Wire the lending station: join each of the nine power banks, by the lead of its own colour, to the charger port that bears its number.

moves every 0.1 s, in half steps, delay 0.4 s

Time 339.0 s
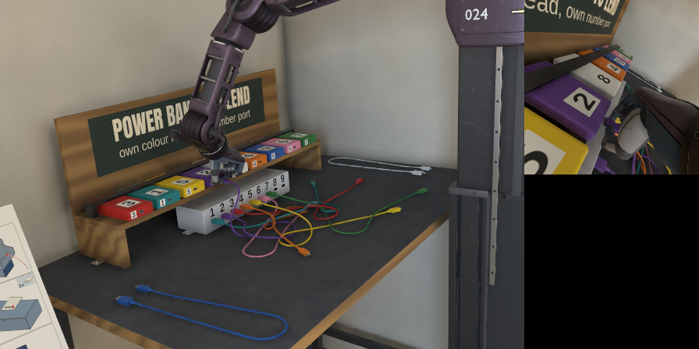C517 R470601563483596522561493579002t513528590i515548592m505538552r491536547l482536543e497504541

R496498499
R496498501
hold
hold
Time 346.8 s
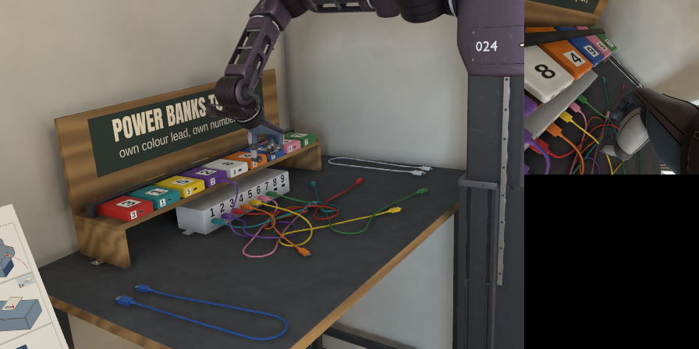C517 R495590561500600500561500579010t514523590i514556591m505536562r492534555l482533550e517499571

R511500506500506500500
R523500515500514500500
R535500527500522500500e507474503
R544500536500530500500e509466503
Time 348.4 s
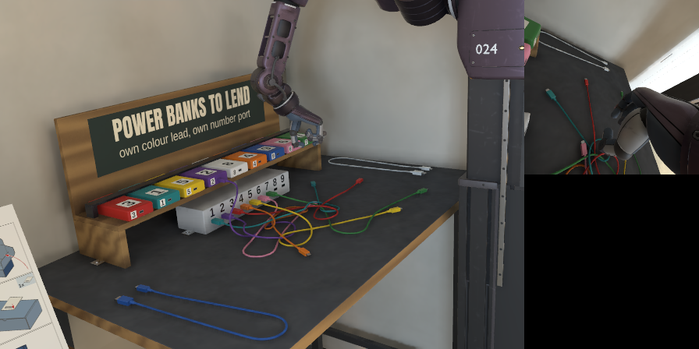C517 R526590587500600501598500519010t514523590i514556591m505536562r492534555l482533550e528485578

R557498544500538498500
R555498544500536500500e549512531
R555500544500536500500e556516532
R553504542500536500500e562524533
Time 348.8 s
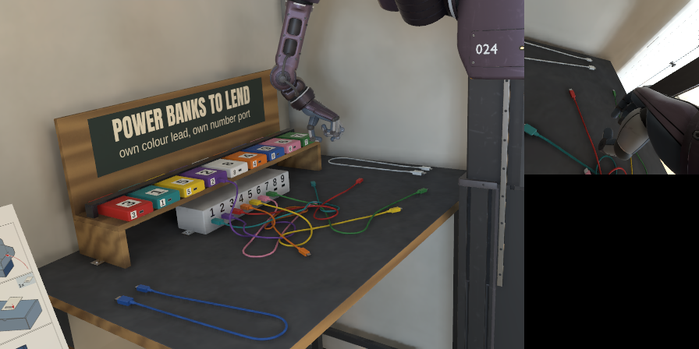C517 R538590597500600500600500491010t514523590i514556591m505536562r492534555l482533550e536485583

R544526536500532500500e594558544
R537554529502526500500e610596546
R527578518502516500500
R513590504e560626509
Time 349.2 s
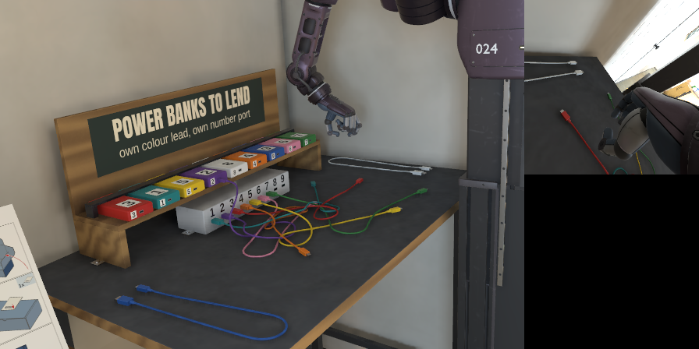C517 R549591607500600500593500464010t514523590i514556591m505536562r492534555l482533550e547488590

R499578496502502500500e538606496
R497554494e517578493
R497526496e505542495
R499508496e500514498
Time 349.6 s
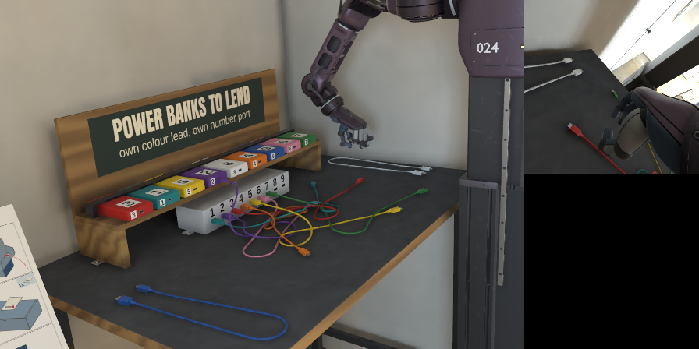C517 R555606612500600499588500453010t514523590i514556591m505536562r492534555l482533550e566510596

R501500496500498500500
R500498498
hold
hold
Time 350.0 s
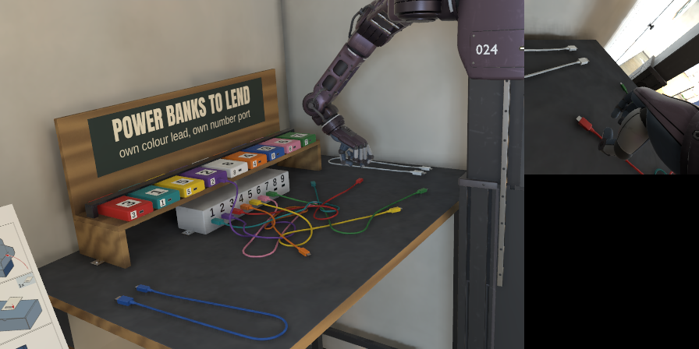C517 R555613611500600500588500452010t514523590i514556591m505536562r492534555l482533550e569520595

R502508502500502500500
R505520509502504500500
R508532513
R510540513502504502500
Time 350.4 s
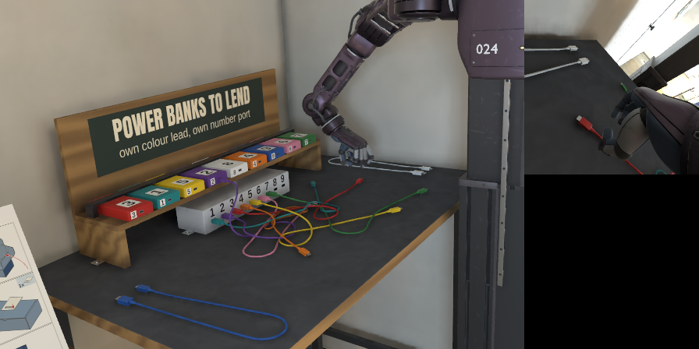C517 R555613611500600500588500453010t514523590i514556591m505536562r492534555l482533550e569520595

R507538507
R504530501
R501522496
R501514496502500502500
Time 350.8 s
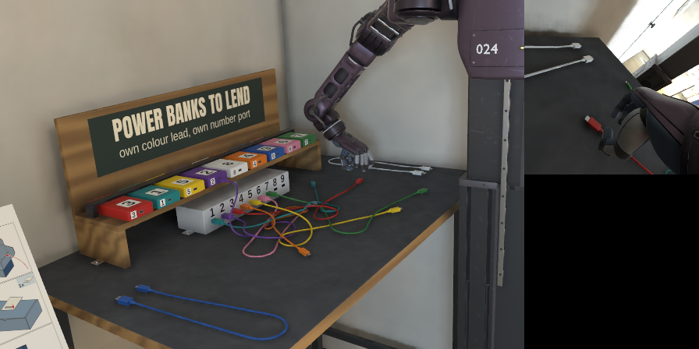C517 R556620614500600500587500450010t514523590i514556591m505536562r492534555l482533550e569529593

R501508496
hold
hold
hold
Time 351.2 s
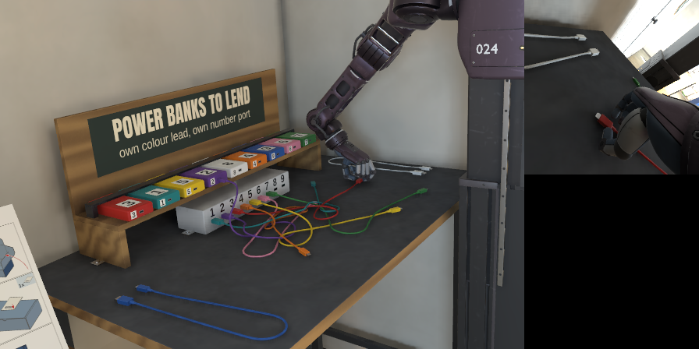C517 R557625615499600501586501450010t514523590i514556591m505536562r492534555l482533550e569535591

hold
Rt500505500i500495500
R499498496
hold
Ri501495500
Ri501495500
Rt500497500i500499500
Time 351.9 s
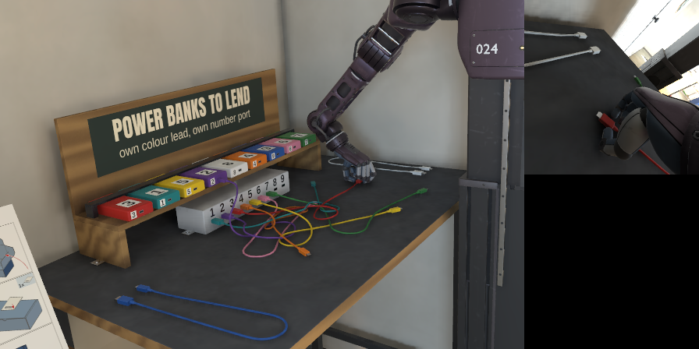C517 R557626614499600501586502450007t514525590i515554591m505536562r492534555l482533550e569535591

Rt500501498i500498498m500500499r500500499
Rt501506496i501495496m500500498r500500497l500500498
Rt501509496i502492495m500500497
Rt501507497m500500497
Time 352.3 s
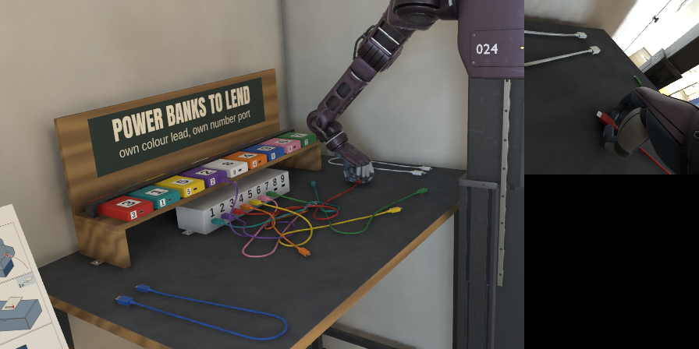C517 R557626614499600501586502450003t514527591i515549592m505536562r492534555l482533550e569535591

Rt501508497i501491496m500500497r500500498l501500498
Rm500500497r500500498
R500492498t501509497i501490496r500500498l501500498
R499482496498498498500i502490495m500500497r500500498l500500498
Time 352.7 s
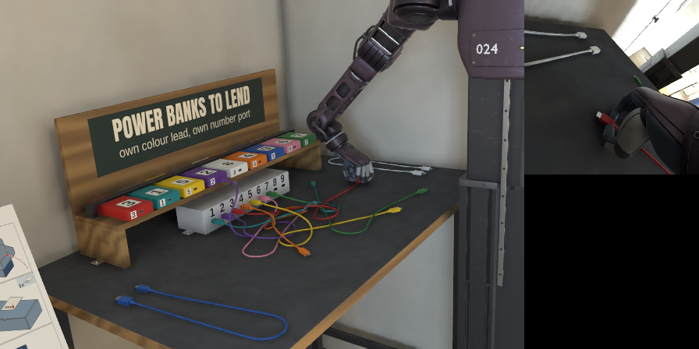C517 R556626614499600501586502450002t515528589i516549591m505536560r492534553l482533548e569535591

R497468494498494498500
R496450488500486498500m500500498r500500498l500500498e505446519
R495432483500478500500e498414525
R492416477500472500500m500501498r500501498l500501499e483390523
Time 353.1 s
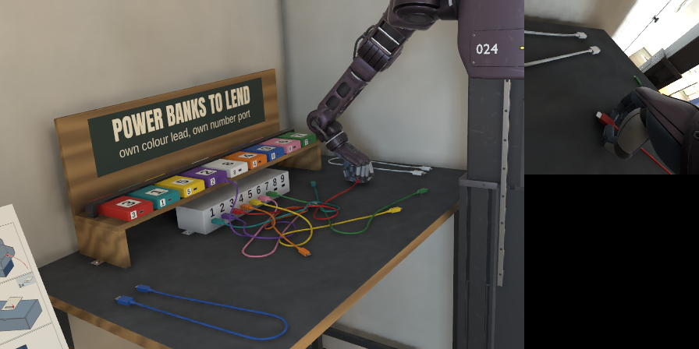C517 R556625614499600501586501450002t515528590i515548592m506536556r492534551l483533546e569534591

R492420475500468500500e468390513
R492440473500466500500e462412504
R490460473498466500500
R490472475498466500500m500501500r500501499l500501499
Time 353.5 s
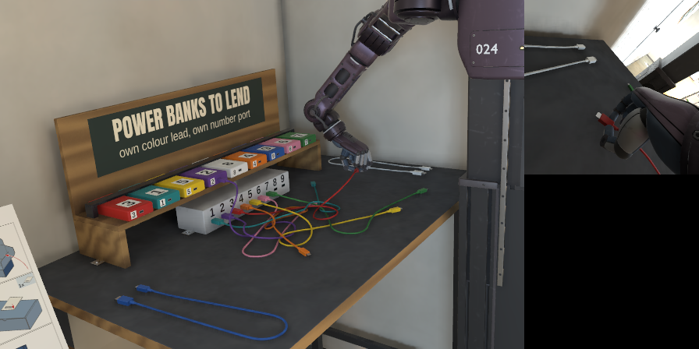C517 R555613612500600501592501461002t515528590i515548592m506536554r492533549l482533544e569516596

R490476477500466500500
R488478477500466500500
R488478477500466498500
R488478476500466500500
